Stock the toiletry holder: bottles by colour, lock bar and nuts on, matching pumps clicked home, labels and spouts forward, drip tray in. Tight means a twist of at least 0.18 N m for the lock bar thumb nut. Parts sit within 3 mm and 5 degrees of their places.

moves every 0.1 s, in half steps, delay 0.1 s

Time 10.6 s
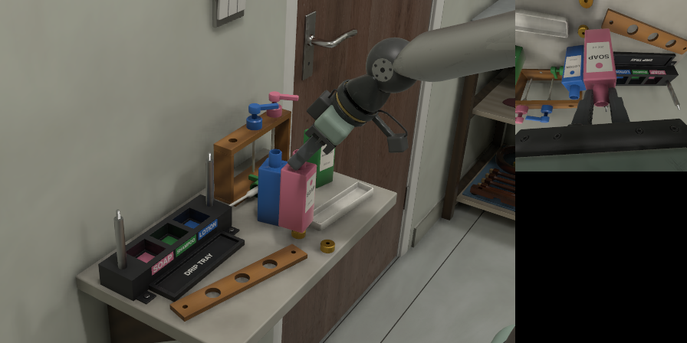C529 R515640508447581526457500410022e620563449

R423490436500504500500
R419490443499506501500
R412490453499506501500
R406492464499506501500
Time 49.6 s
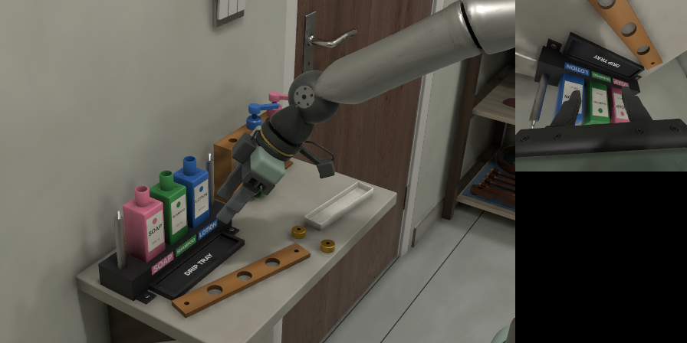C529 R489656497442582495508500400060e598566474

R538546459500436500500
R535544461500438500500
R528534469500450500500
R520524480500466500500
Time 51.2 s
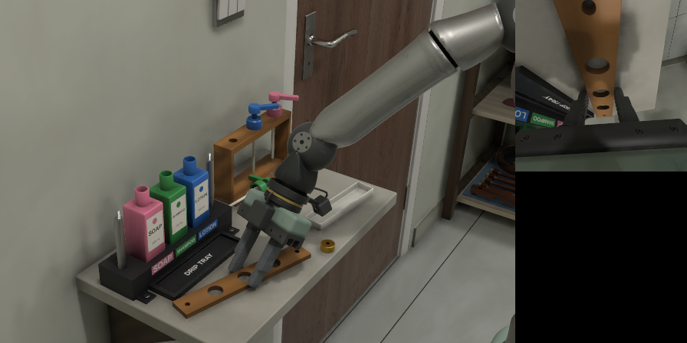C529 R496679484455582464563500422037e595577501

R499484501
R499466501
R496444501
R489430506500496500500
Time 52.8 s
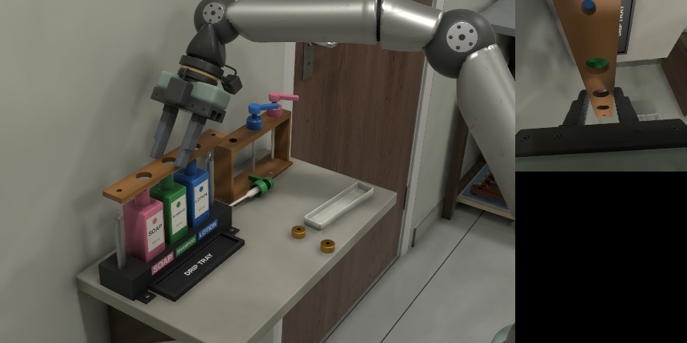C529 R466636501468582452582499443037e574588507

R499510501
hold
R500500500
hold
R500500500
R500504500
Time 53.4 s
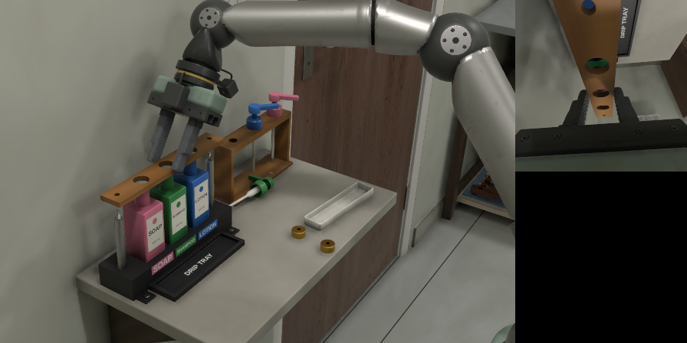C529 R466638501468582452583500444037e572590508

R499510501
R500512503
R500510500
R500510500
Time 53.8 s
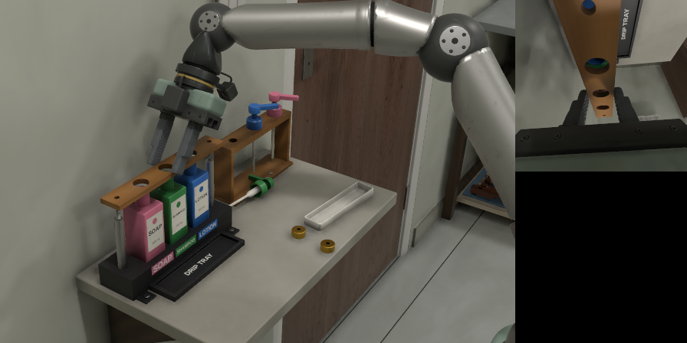C529 R465640502468582452583500444037e572591508

R500512500
R500512500
R500510500
R500510500
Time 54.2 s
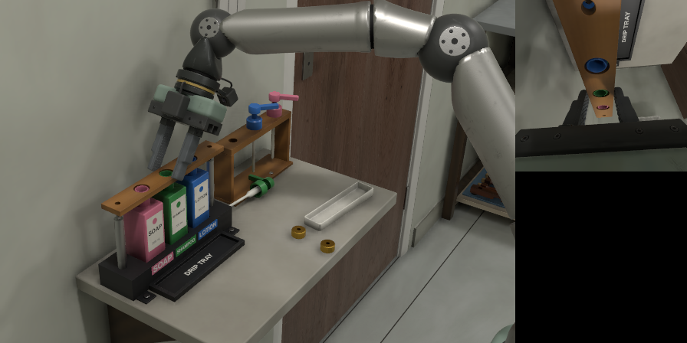C529 R465642501468582452583500444037e572591509

R500512500
R500512500
R500510500
R500510500
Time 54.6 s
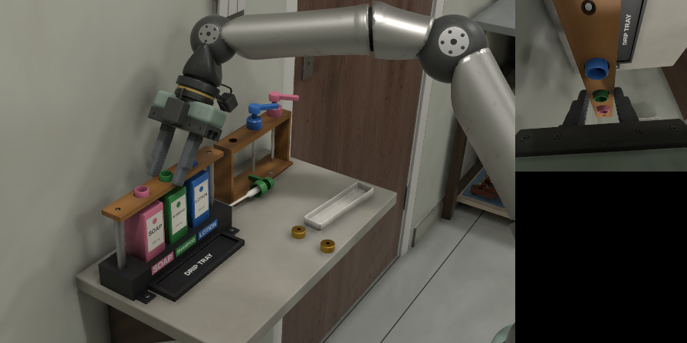C529 R465645501468582452583500444037e572591509

R500510500
R501508501
hold
hold
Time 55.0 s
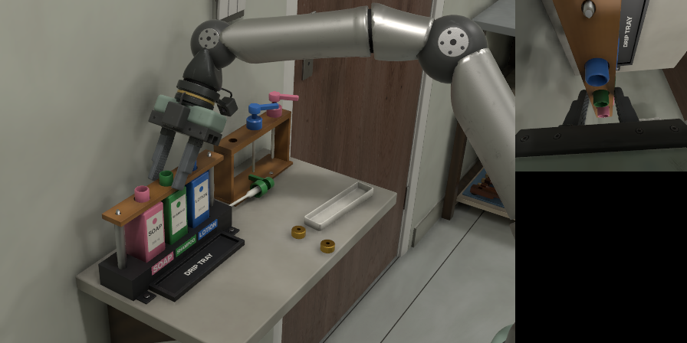C529 R465646502468582452583500444037e572592510

R500502500501502499517
R500500500
R499498499500500500500
R500498500
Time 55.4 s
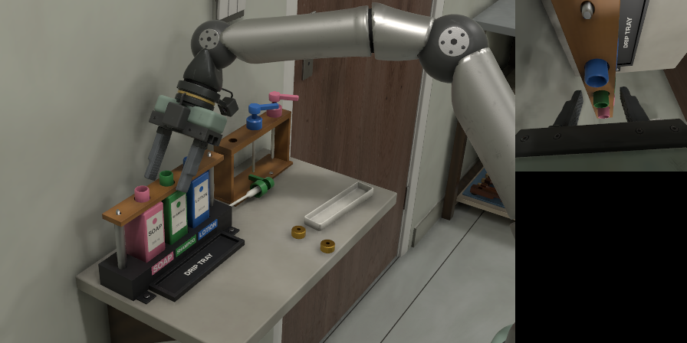C529 R465647502468582453582500443054e572591509

hold
hold
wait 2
R501484501
R506468506
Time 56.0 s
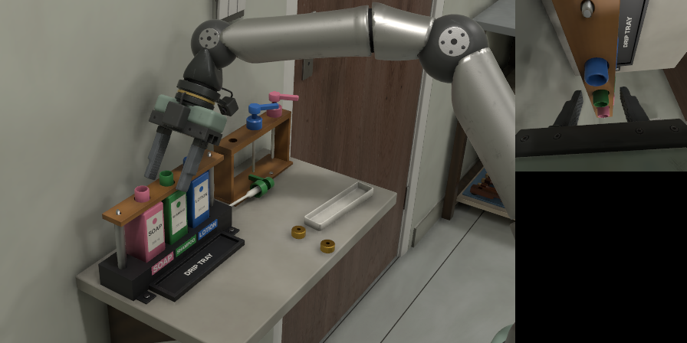C529 R466646502468582453582500443054e573591509

R514458508501500499500
R526456514506500497497
R553466518511500494500
R578482520515500490500
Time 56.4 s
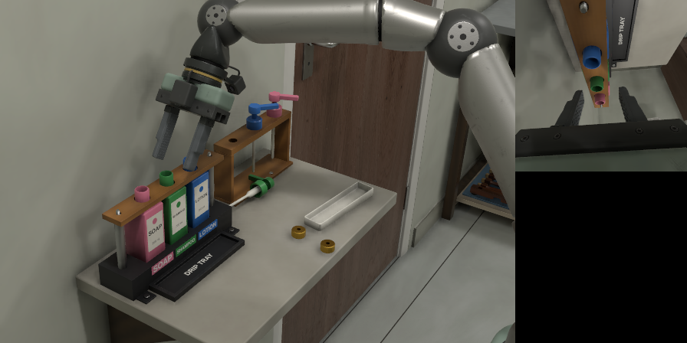C529 R470637504469584455582500443051e575588507

R592498523518500487500
R595514523521498484500
R592532523522498483500
R585550522522500483497
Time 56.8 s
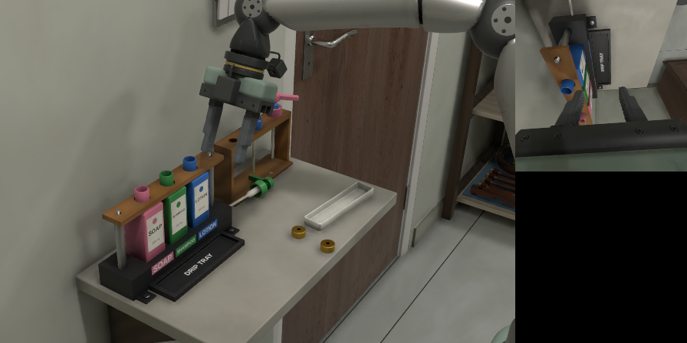C529 R490638509478592468583500444051e587578500

R577564522522500486497
R568572519522500486500
R564576518521500484500
R561578518521500484500
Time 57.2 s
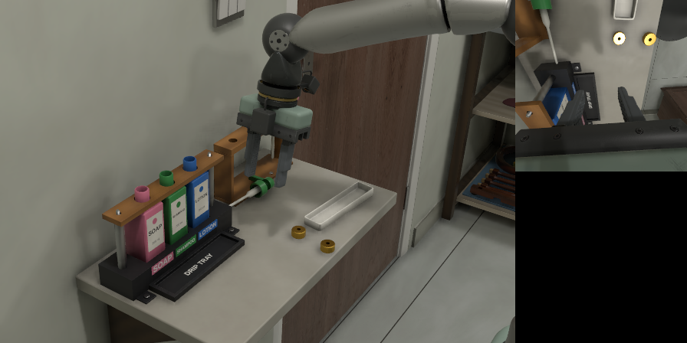C529 R507653513489598484583500444048e594572491

R557572516520500486500
R550564512517498489500
R538548509513500493500
R524530507508500494500
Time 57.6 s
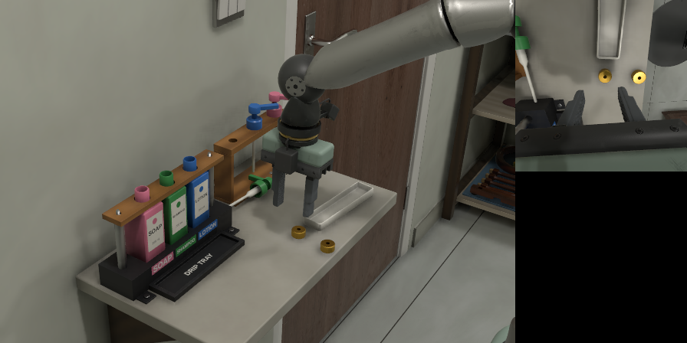C529 R518668516498600497583500444048e595570488

R510514504
hold
hold
hold
R500510500
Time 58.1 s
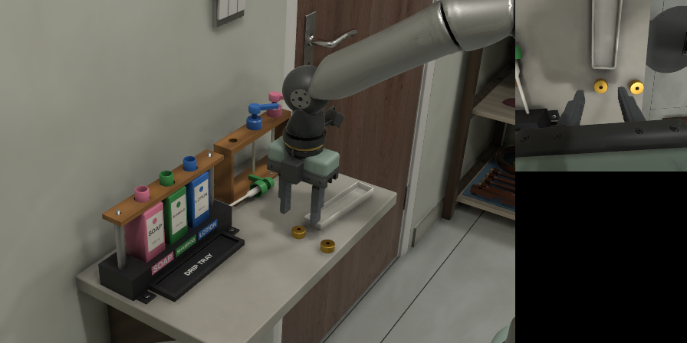C529 R521671517500600500583500444048e595570487

R501520499e497506514
R499532499e495508520
R500538500e490510518
R500532500e492508514
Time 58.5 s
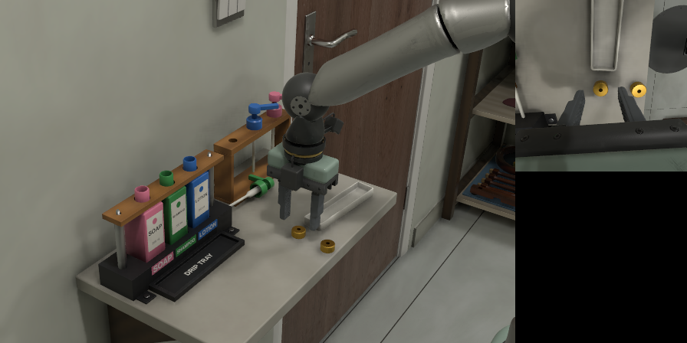C529 R521674517500600500583500444048e594571490

R500520500501500501466e496506510
R500510500e499502504
R500502500
hold
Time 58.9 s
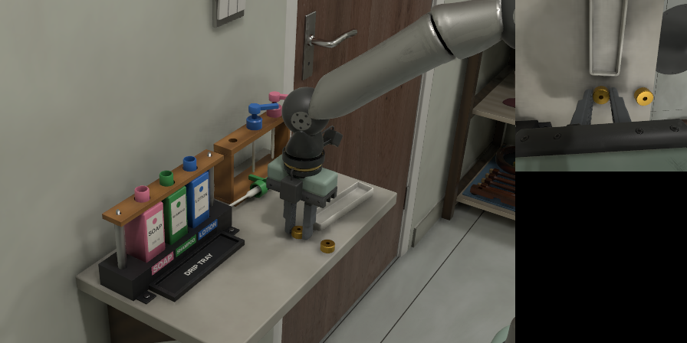C529 R520680517499600500583501444024e593573492

hold
R500484500
R501466499
R497446492500498500500
R489436483500494500500
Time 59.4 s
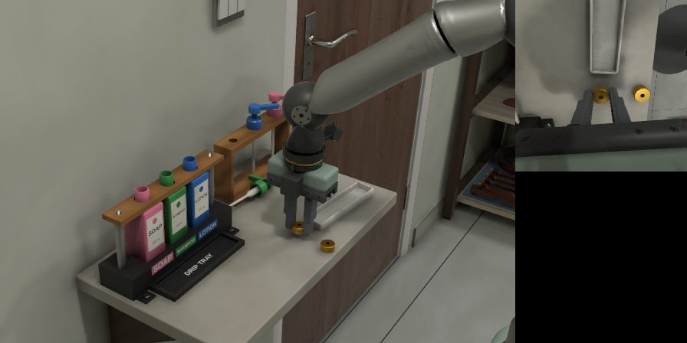C529 R521676517499600500583501444024e594571490

R474440461500488500500
R460450441499482499500
R443458436499478499500
R430462440500478500500
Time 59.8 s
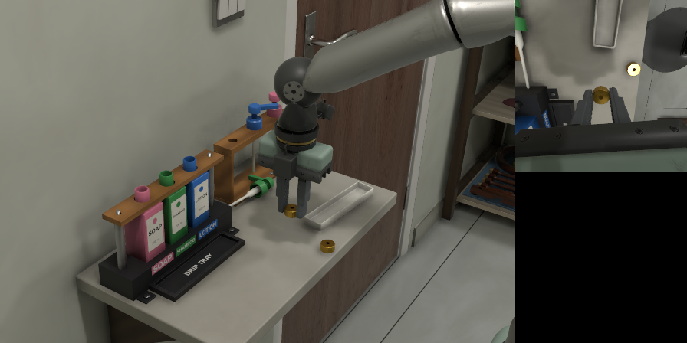C529 R515663508500600500587500451024e595569484

R422464446500478500500
R417464450500476500500
R416466454500476500500
R416466454501476501500
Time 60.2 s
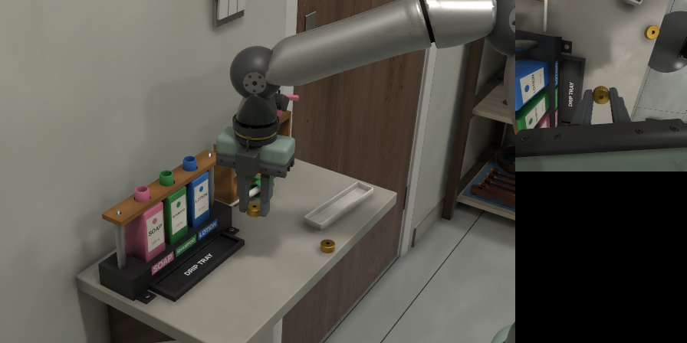C529 R498655496500600500595500468024e585573487

R415466456500476503500
R413468457499476501500
R410468463500478500500
R409468467500478500500
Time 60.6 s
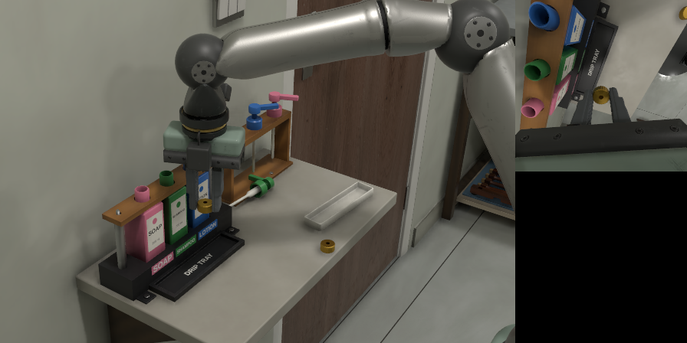C529 R482648488500600500599500483024e570580490

R406470473500476500500
R406474481501476501500
R419482488500482503500
R439492494500486503500
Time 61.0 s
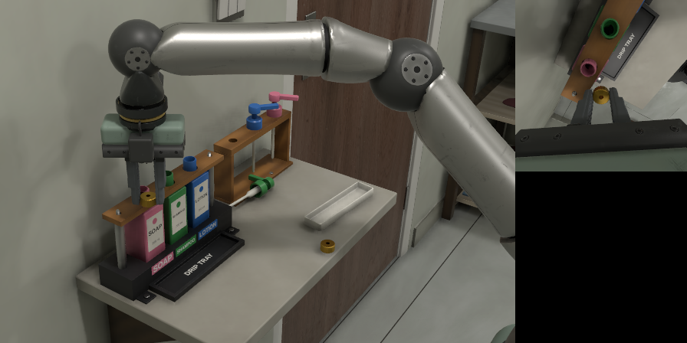C529 R459641481500600500600500503024e549594485

R465506499
R484516499500496500500
hold
R500504500500500500500
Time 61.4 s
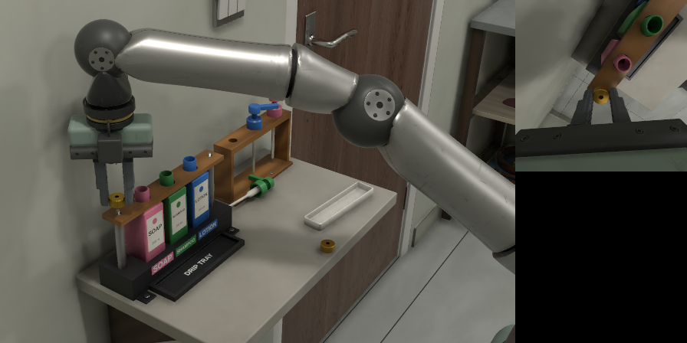C529 R450641480500600500599500510024e539604480

hold
hold
hold
R500504500
R500510500
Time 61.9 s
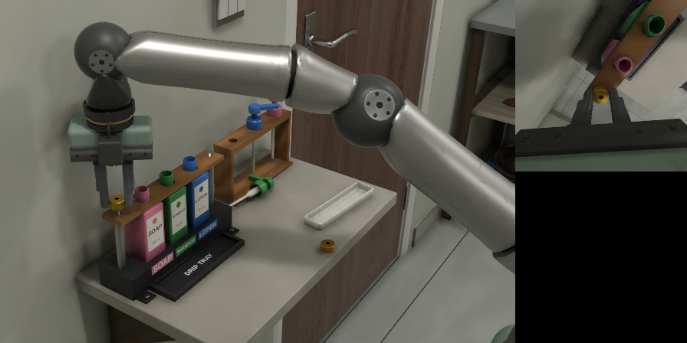C529 R450642480500600500599500510024e539603481

R500512500
R501510501
R500506500
R500504500
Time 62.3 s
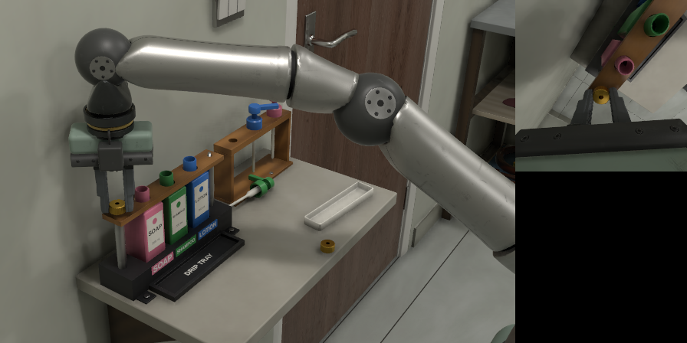C529 R450644480500600500599501510023e540603482

hold
hold
R500500500
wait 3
R500502500500548500500
R500504500500598500500
R500504500500614500500
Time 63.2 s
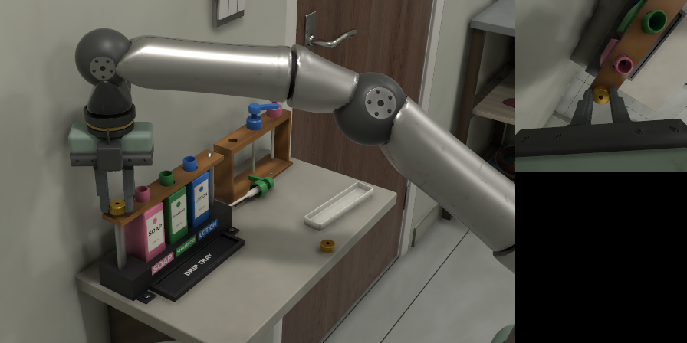C529 R450644480499600500600501496023e540603481

R500504500500616500500
R500504500500616500500
R500504500500616500500
R500504500500616500500
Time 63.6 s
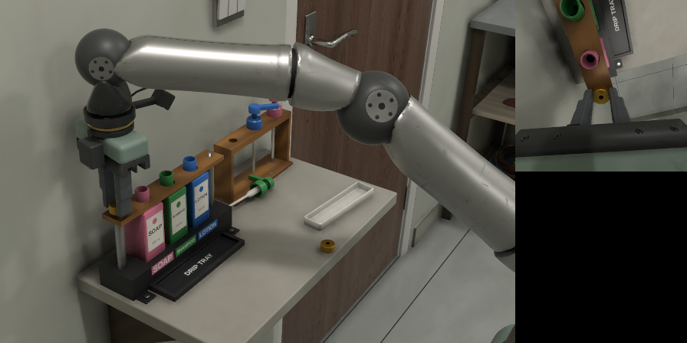C529 R450644480499600500561501421023e540601478

R500504500499616501500
R501504499499616501500
R501504499499616499500e500498494
R501504499499616499500
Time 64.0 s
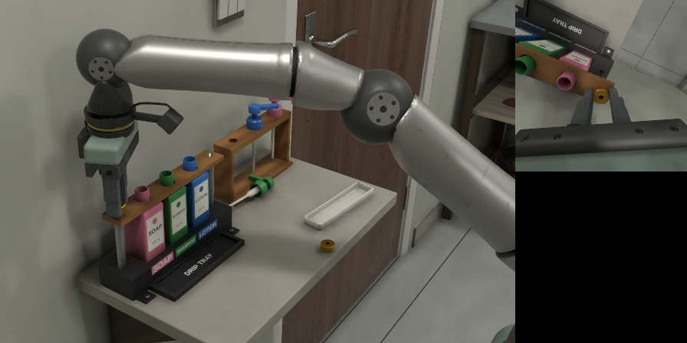C529 R450644480499600501478500402023e540599475

R501504499497616500504
R501504499497616500500
R501504499497616500500
R501504499499616499500
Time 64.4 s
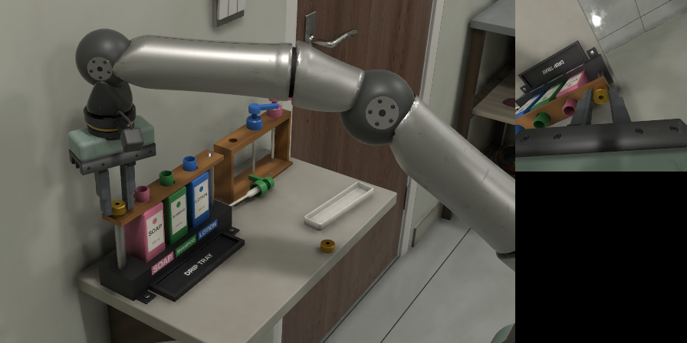C529 R450644480499600500416499445024e540599473

R501504499499618499500
R501504499500616500500
R501504499500616500500
R500504500499616499500
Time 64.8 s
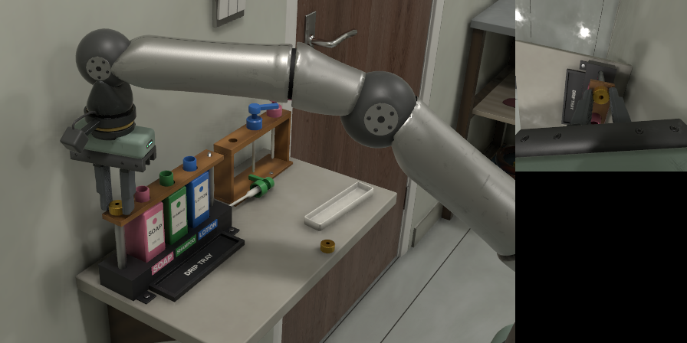C529 R450644480499600500408499540024e540598470

R500504500499608499500
R500504500500568500500
R500504500500516500510
R500504500500454500500e502502513
